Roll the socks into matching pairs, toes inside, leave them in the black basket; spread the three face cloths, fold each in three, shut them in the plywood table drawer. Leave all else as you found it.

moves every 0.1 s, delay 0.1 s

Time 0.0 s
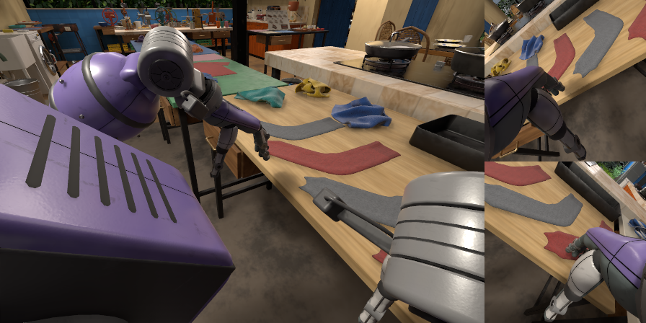C536 R546574283500600500586500552096t515488623i521606624m504606625r487607622e582521221 L497563339500600500414500448096t515512623i521394624m504394625r487393622e410551320 E559536

hold
R500498500 L500498500
R500493500e499493499 L500493500e502499501
R500487500e498486498 L500487500e503495501
R500482500e497480497 L500482500e502488502
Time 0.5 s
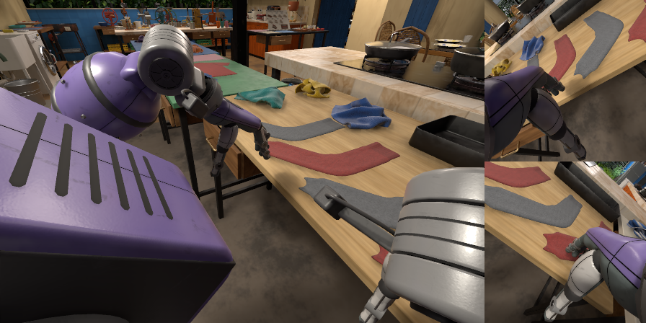C536 R547573283500600500585500552096t515488623i521606624m504606625r487607622e583522221 L497563339500600500414500448096t515512623i521394624m504394625r487393622e411553321 E559536

R500479500e497477496 L500478500e503485503
R500474500e497474496 L500474500500500500500e504482504
R500473500e497475496 L500474500e503480503
R500475500500500499500e497476497 L500476499e502480502
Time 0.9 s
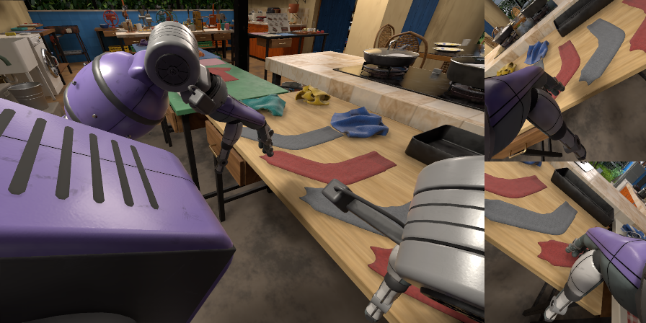C536 R549572284500600500586500552096t515488623i521606624m504606625r487607622e583521221 L499561340500600501414501448096t515512623i521394624m504394625r487393622e415555324 E559536

R500478500e497477497 L500477500e501481501
R500478500e497477497 L500478500e501481501
R500478500e498477496 L500478500e501481501
R500477500e498476496 L500477500e501480502
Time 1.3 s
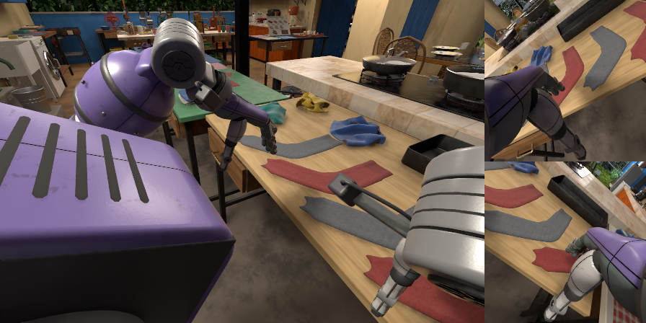C536 R551571286501600500586499552096t515488623i521606624m504606625r487607622e584520221 L501561341500600500414500448096t515512623i521394624m504394625r487393622e418556326 E559536

R500480500e498479497 L500479500e501481501
R500479500e498478497 L501479500e501481501
R500478500e498477496 L501478500e501481501
R500477500e497476496 L500477500e501480501
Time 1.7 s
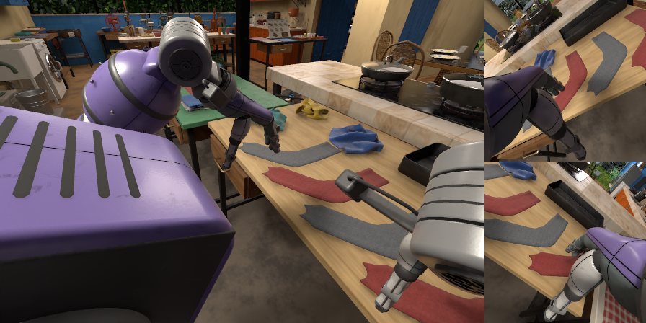C536 R552571287501600500586499552096t515488623i521606624m504606625r487607622e584520220 L503560342500600500414500448096t515512623i521394624m504394625r487393622e420556327 E559536

R500477500e497475496 L500477500e501480501
R500478500e497476496 L500478500e501480500
R500481500e497478496 L500481500e500482499
R500487500500500501500e497482497 L500487500e499486497
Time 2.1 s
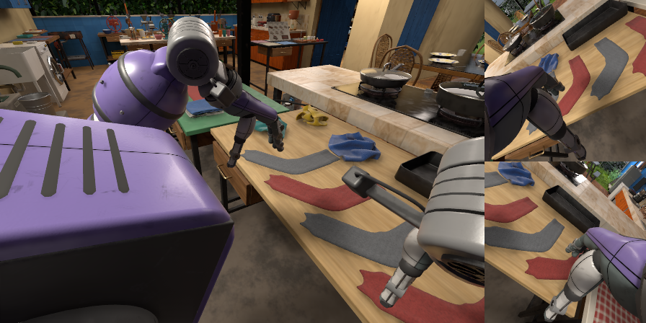C536 R555572288501600500586499552096t515488623i521606624m504606625r487607622e585518220 L505561344500600500414500448096t515512623i521394624m504394625r487393622e424557329 E559536

R500494500e499490498 L500494500e501494498
R500499500 Le502500500
R500501500 L500500500
hold
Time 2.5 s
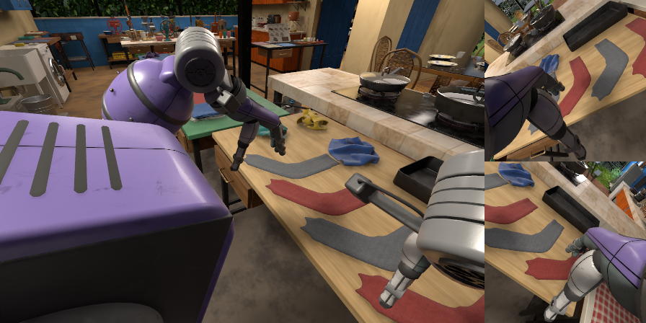C536 R556574288500600500586500552096t515488623i521606624m504606625r487607622e585519220 L506563344500600500414500448096t515512623i521394624m504394625r487393622e425559329 E559536

hold
hold
B501501500
B503504500
B507508500
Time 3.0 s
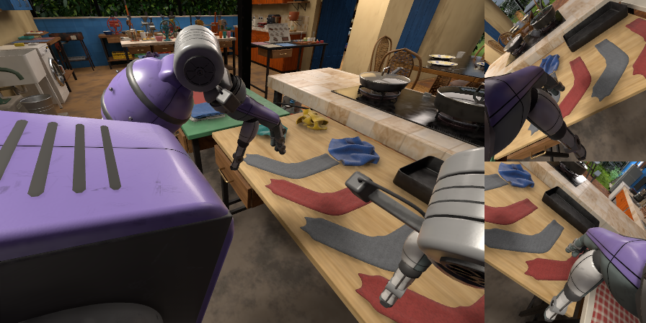C536 R556574289500600500586500552096t515488623i521606624m504606625r487607622e585519220 L506563344500600501414500448096t515512623i521394624m504394625r487393622e425559329 E559536

B511513500
B515518501
B519522501
B522526500
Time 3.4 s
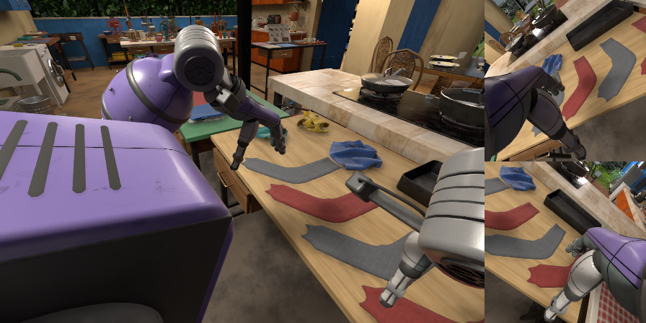C536 R556574289500600500586500552096t515488623i521606624m504606625r487607622e585519219 L506563344500600501414500448096t515512623i521394624m504394625r487393622e425559328 E559536

B525530500
B527532501
B528534501
B530536501
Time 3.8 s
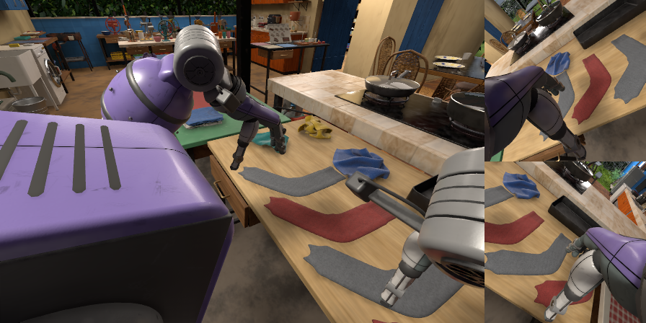C536 R556574289500600500586500552096t515488623i521606624m504606625r487607622e585519220 L506563344500600501414500448096t515512623i521394624m504394625r487393622e425559329 E559536

B531536501
B531537501
B531536500
B529535500
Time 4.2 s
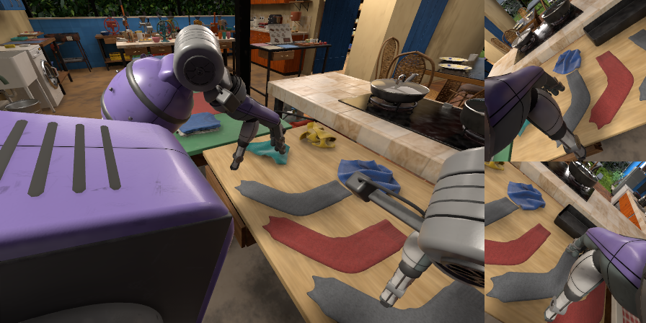C536 R556574289500600500586500552096t515488623i521606624m504606625r487607622e585519217 L506563344500600500414500448096t515512623i521394624m504394625r487393622e424559327 E559536

B528533501
B526530501
L500500500 B523527500
B520524500
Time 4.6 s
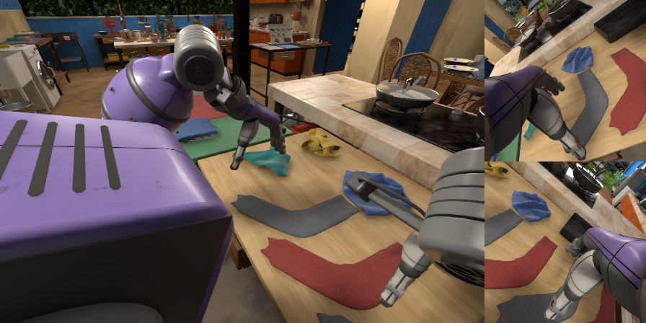C536 R556574288500600500586500552096t515488623i521606624m504606625r487607622e585519218 L506563344500600500414500448096t515512623i521394624m504394625r487393622e424559327 E559536

B517520501
B513516501
B509511500
B505506500
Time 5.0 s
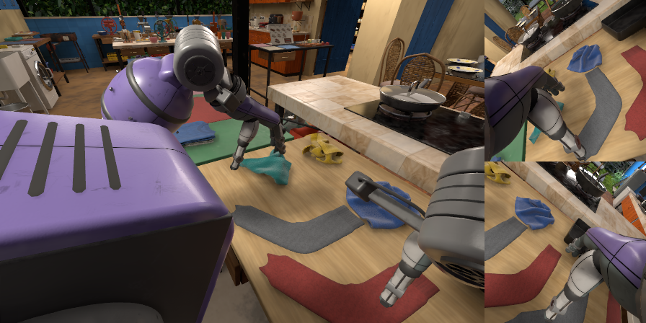C536 R556574288500600500586500552096t515488623i521606624m504606625r487607622e585519219 L506563344500600500414500448096t515512623i521394624m504394625r487393622e425559328 E559536

hold
hold
E499500
E486503
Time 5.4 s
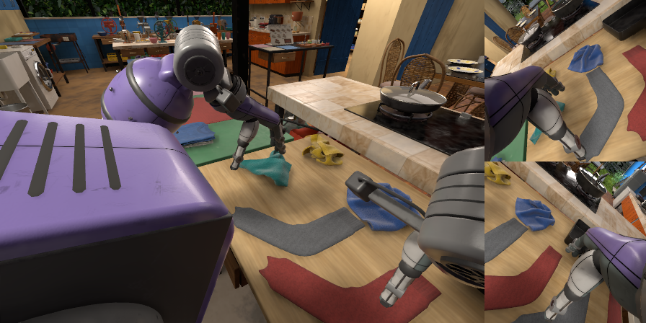C536 R556574289500600500586500552096t515488623i521606624m504606625r487607622e585519220 L506563345500600500414500448096t515512623i521394624m504394625r487393622e425559329 E558536

E459509
E425517
E393524
E372528
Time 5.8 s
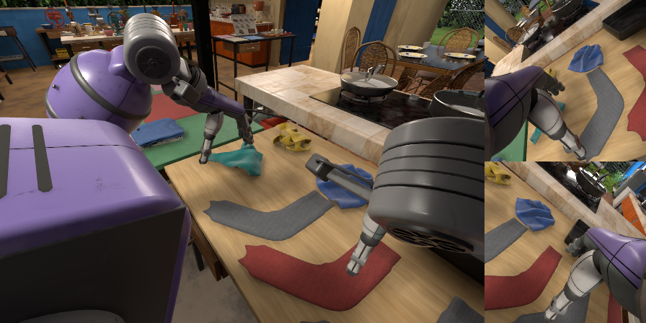C540 R538573303500600500569500573096t515488623i521606624m504606625r487607622e585518245 L475562343500600500431500427096t515512623i521394624m504394625r487393622e401558307 E543539

E363530
E365530
E383526
E413519
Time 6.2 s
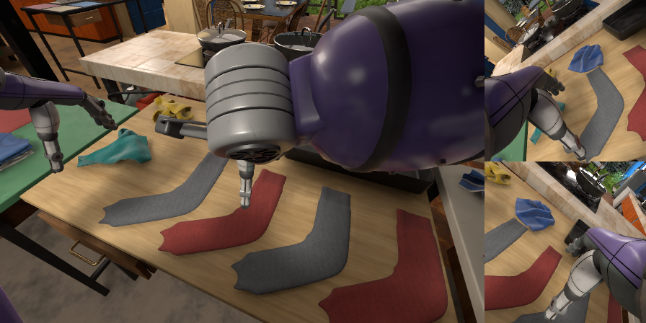C546 R497570315500600500524500597096t515488623i521606624m504606625r487607622e566515288 L422559319500600500476500403096t515512623i521394624m504394625r487393622e376555251 E514546

E450511
hold
hold
hold
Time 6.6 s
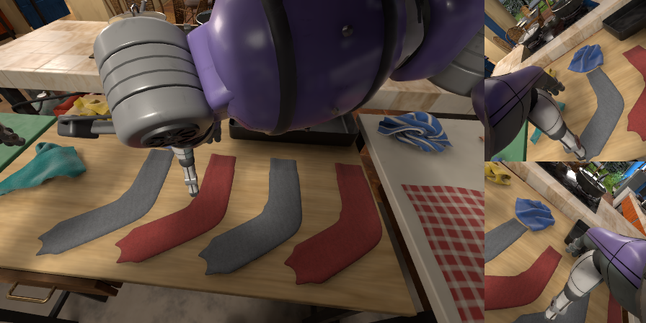C549 R478569313500600500501500600096t515488623i521606624m504606625r487607622e552514303 L404559300500600500499500400096t515512623i521394624m504394625r487393622e374555223 E500549

hold
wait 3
Le502506505
Le504512509
Le505514511
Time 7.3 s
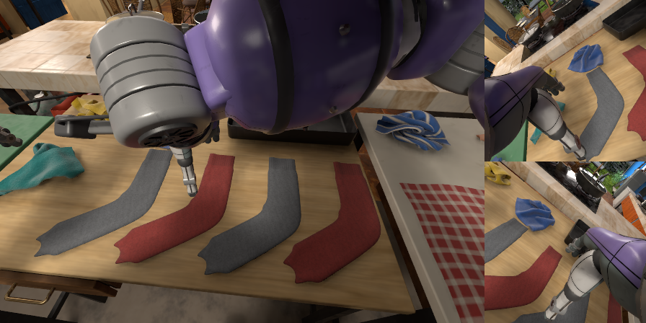C549 R477569313500600500500500600096t515488623i521606624m504606625r487607622e551514303 L404558300500600500500500400096t515512623i521394624m504394625r487393622e375557225 E500549

Le506515512
R501500500t500502501i500498501m500498500r500498500 L501501501t500498501i500502501m500502500r500502500e506514512
R506502503t500507501i500493501m500492500r500492500 L505504504500501500500t500493501i500507501m500508500r500508500e502504506
R512504507t500511501i500489501m500488500r500488500 L510507507500503500500t500489501i500511501m500512500r500512500e497492499
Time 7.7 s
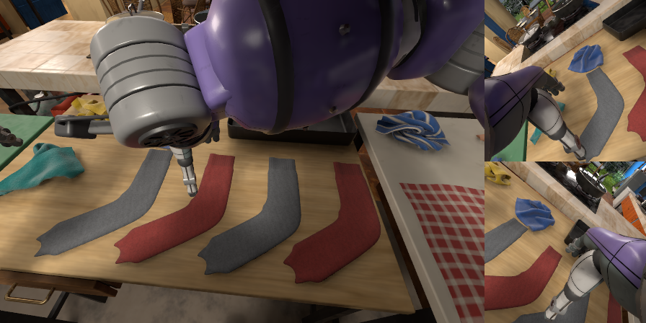C549 R477569313500600500500500600096t515488623i521605624m504606625r487606622e551514303 L404559300500600501500501400096t515512623i521395624m504394625r487394622e377562229 E500549

R517505509t500512500i500487500m500488500r500488500 L514509510500503500500t500488500i500513500m500512500r500512500e495488498
R519505510t500512500i500489500m500488500r500488500 L515510511500503500500t500488500i500511500m500512500r500512500
R520506511t500503500i500499500m500499500r500494500 L517511512500504500500t500497500i500501500m500501500r500506500
R520506511t500518500i500491500m500494500r500494500 L518512513500504500500t500482500i500509500m500506500r500506500
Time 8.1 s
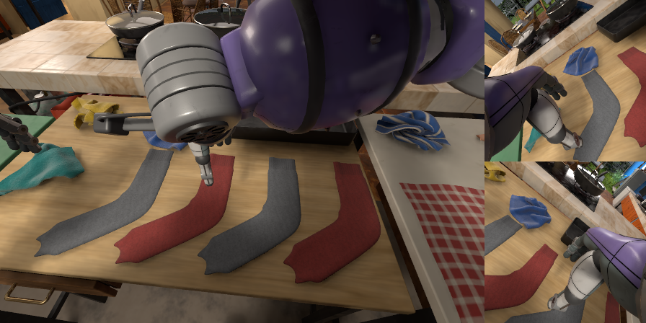C549 R484571317500600500500500600073t515503624i521590625m504591625r488591622e559516302 L409562304499600500495500400073t515497624i521410625m504409625r488409622e376558229 E500549

R522506511t500505500i500496500m500496500r500497500 L519512513500505500500t500495500i500504500m500504500r500503500e497493508
R523507511m500495500r500497500 L520512513500505499500i500504500m500505500r500503500
R524508512i500500499m500497500 L522513513501505499500m500503500
R524508512i500499500 L523513512501505500500
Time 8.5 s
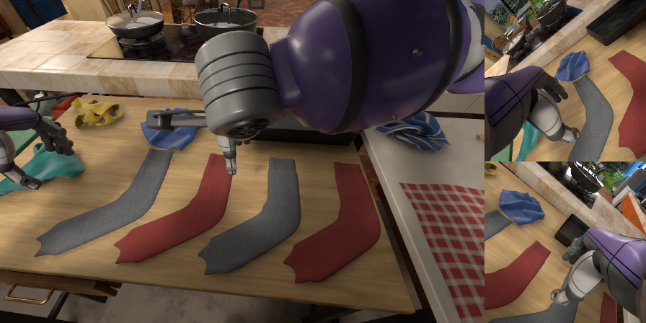C549 R494574322500600500500500600059t515511624i521584626m504586625r488586622e569518300 L418568310500600500488500401059t515489624i521416626m504414625r488414622e374553232 E500549

R524507512i500499500m500499500 L524513510500505500500m500501500
R525508512i500500501 L525514509500505499500e501496517
R525509511 L527513507500506499500
R525509510500501500500 L530513506500506500500
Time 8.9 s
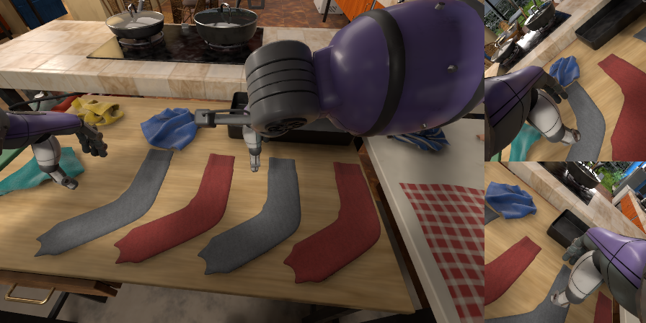C549 R504578327500600500500500600059t515510624i521584626m504584625r488585622e579521296 L428574314500600500481500402060t515490624i521415626m504416625r488415622e373546238 E500549

R524508509 L530512503501507500500
R524509509500501500500i500500499 L531512500501508500500
R524509509 L531512498500508500500
R524508508500501500500 L533512498500508500500
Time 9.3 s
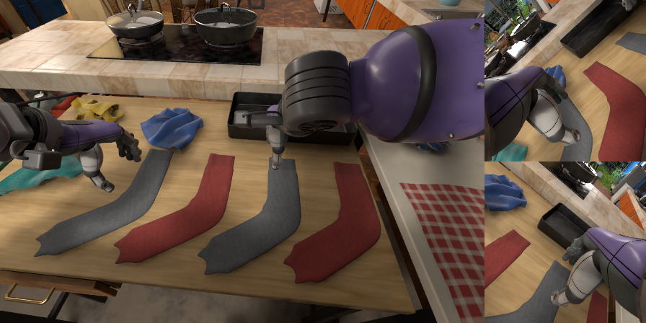C549 R515582331500600500501500600060t515510624i521584626m504584625r488585622e589523291 L441579316500600500470500404060t515490624i521415626m504416625r488415622e379558248 E500549

R523509508500502500500 L534511498500508500500
R523509508 L535510498500509500500
R523509507500501500500 L536510497500509499500
R523509507500501500500 L537511496500508499500
